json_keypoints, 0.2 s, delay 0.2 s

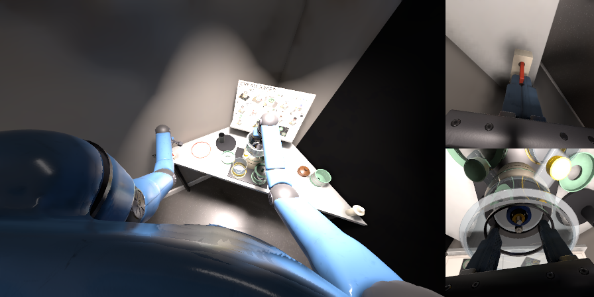R 641 -12 1025, 20 4 -98, -18 98 0, 60. L 493 533 874, 1 16 -99, -100 3 0, 5. Base. Camera 97 23 1715, 53 18 -83, 32 -95 0
{"right": {"points": [617.0, -16.4, 1142.0, 648.3, -51.1, 1024.5, 634.3, 27.7, 1024.7]}, "left": {"points": [491.9, 514.3, 992.7, 480.6, 533.6, 874.1, 505.3, 532.9, 874.2]}, "base": [0.0, 0.0, 0.000]}

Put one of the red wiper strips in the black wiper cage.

{"right": {"points": [616.7, -34.4, 1215.5, 647.8, -67.5, 1098.0, 634.3, 8.4, 1098.3]}, "left": {"points": [493.7, 509.9, 1032.7, 484.6, 529.1, 914.2, 504.6, 528.6, 914.3]}}
